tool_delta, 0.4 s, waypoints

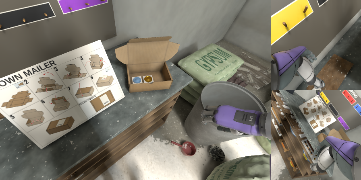R 268 413 149, 6 97 24, -86 -7 50, 33, tips 15 23 124, 21 71 125, 4 71 125, -12 71 121. L -662 394 281, 5 100 -2, 31 -4 -95, 74, tips 15 -2 124, 21 -92 126, 4 -91 125, -13 -92 121. Base. Head -2 54. Camera 557, 0 81 58, 100 0 0

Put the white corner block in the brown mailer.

R500500500500500500499t500500500i500500500m500500500r500500500 L416531547505496483504t500501500i500498500m500498500r500498500 B500500500
